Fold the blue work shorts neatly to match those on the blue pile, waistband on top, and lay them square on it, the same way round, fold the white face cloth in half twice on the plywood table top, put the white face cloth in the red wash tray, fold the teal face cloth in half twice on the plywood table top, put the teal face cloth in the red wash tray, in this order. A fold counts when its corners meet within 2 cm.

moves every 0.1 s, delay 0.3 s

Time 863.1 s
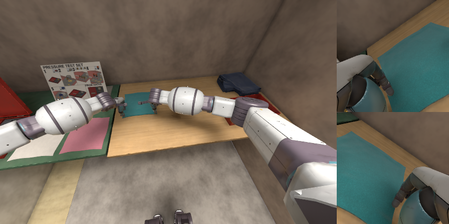C551 R477671399500600500486500599027t521525653i522591655m508554592e588598330 L420670390500600500514500401026t521474653i522410654m509446593e355584275

R498504500 L500505500501500501500
R499504500501500500500 L500505500
R500504500 L500505500501500500500
R500505500 L500505500
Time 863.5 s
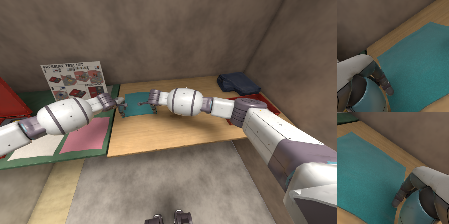C551 R476672399499600502487498599027t521525653i522591655m508554592e587599330 L420671391500600501514501401026t521474653i522410654m509446593e356585275

R500505500 L499504500
L499503500
hold
R500500500i500499500 L500500500
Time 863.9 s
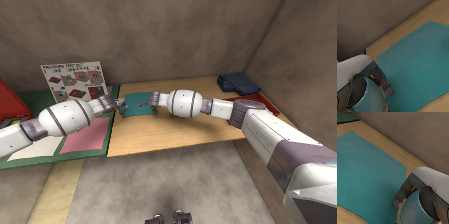C551 R476674399500600502487498599027t521525653i522591655m508554592e587600329 L421673391500600502513502401026t521474653i522410654m509446593e356586274

Rt500501501
hold
hold
hold
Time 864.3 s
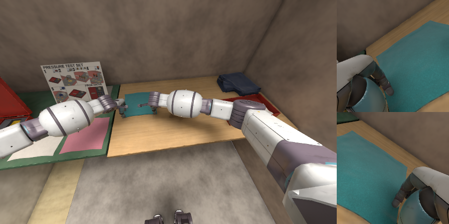C551 R476674399500600502487497599027t521525653i522591655m508554592e586601329 L421673391500600502514502401026t521474653i522410654m509446593e356586274

R500501501
Rt500503500i500497500 Lt500499500
Rt500507500i501494500 L500502500t500495500i500504500
R500502500t500507499
R500503500t500507499i501494500 L500502501t500495500
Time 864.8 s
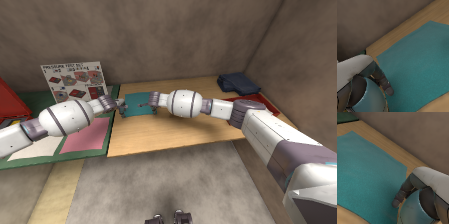C551 R476674399500600502487498599026t521526654i522590655m508554592e586601329 L420673391500600502514502401026t521474653i522410654m509446593e356586274

Rt500505500i500494500 Lt500496500i500504500
Ri500494500 Lt500496500
Rt500503500i501493500 L499503500t500495500i500504500
R500503500500500500500t500505500i501493500 Lt501495500i501504500
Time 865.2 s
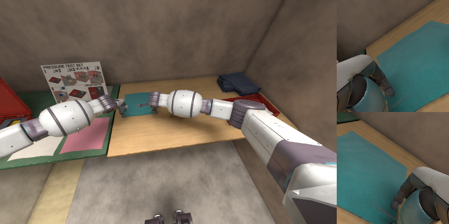C551 R476674399500600503487497599016t521534653i523585655m508554592e586601330 L421673391500600502514502401020t521470653i522413654m509446593e356586275

Rt500505500i501493500 Lt501495500i501504500
Rt500505500i501492500 Lt500495500i500504500
Rt500505499i501492499 Lt500495500i500504500
Rt500506500i501495499 Lt500495500i500504500
